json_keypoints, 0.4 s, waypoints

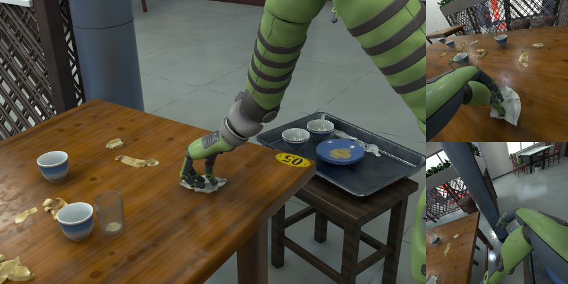R 597 -265 1029, 20 72 -66, 94 -34 -8, 118, tips 15 -28 141, 23 110 144, 6 110 144. L 599 249 777, 19 -21 -96, -72 -69 0, 12, tips 14 -28 146, 23 -54 144, 6 -55 144. Camera -35 1042 1407, 54 -70 -47, -81 -59 -5
{"right": {"points": [572.2, -351.4, 1108.0, 531.9, -241.1, 1034.6, 661.3, -288.0, 1023.1], "thumb": [15.1, -27.7, 140.8], "index": [23.2, 110.2, 143.8], "middle": [6.2, 110.4, 143.8]}, "left": {"points": [576.2, 273.4, 891.7, 587.7, 237.8, 776.6, 610.7, 259.6, 776.5], "thumb": [14.4, -27.6, 146.4], "index": [22.8, -53.8, 143.8], "middle": [5.7, -54.9, 143.6]}}

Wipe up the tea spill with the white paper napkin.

{"right": {"points": [572.1, -352.1, 1107.8, 532.0, -241.9, 1034.3, 661.4, -288.8, 1023.0]}, "left": {"points": [570.0, 236.2, 881.2, 582.0, 199.6, 766.5, 605.1, 222.0, 766.2], "thumb": [14.1, -28.1, 146.4], "index": [22.9, -54.0, 143.9], "middle": [5.7, -54.7, 143.5]}}
